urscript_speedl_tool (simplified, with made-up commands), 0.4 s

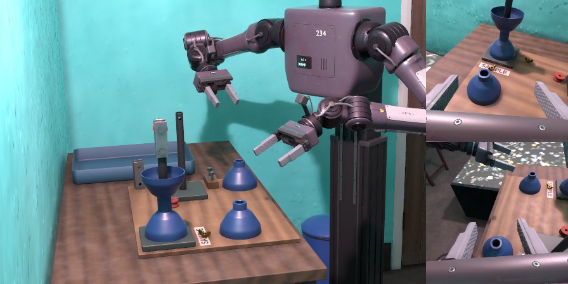R 24 414 2013, 39 53 -75, -88 -1 -47, 58. L 132 496 1688, -80 42 -42, -46 0 89, 110. Base. Camera 683, -1 26 97, 100 3 0

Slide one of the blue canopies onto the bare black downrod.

right: speedl(in_tool([-0.202, -0.031, 0.101, -0.15, -0.44, 0.15]), a=5)
right: rq_move(121)
left: speedl(in_tool([0.000, 0.000, 0.000, 0.00, 0.00, 0.00]), a=5)
left: rq_move(0)
set_base([0.000, 0.000, 0.000])
